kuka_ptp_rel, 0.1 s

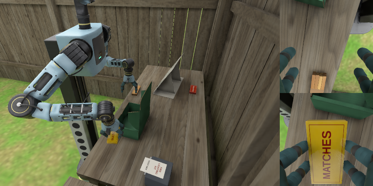R joints -53 43 28 134 65 -82 11, 230 -318 162, 0 31 -95, 100 0 0, 48, tips 19 -32 130, 19 33 131, -19 33 131, -19 -32 131. L joints -22 26 -25 134 15 -101 36, 249 158 127, 0 -5 -100, -100 1 0, 93, tips 19 55 131, 19 -55 131, -19 -55 131, -19 55 131. Torso joints 841. Base. Camera 420 -889 808, -7 83 -56, 100 8 -1

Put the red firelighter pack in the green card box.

R: PTP_REL {A1 0.05, A2 0.03, A3 -0.04, A4 -0.03, A5 0.00, A6 -0.01, A7 0.03}
R: GRIP(33.5)
L: GRIP(93.8)
SET_base({forward -4.6, left 16.9, turn_left -2.95})
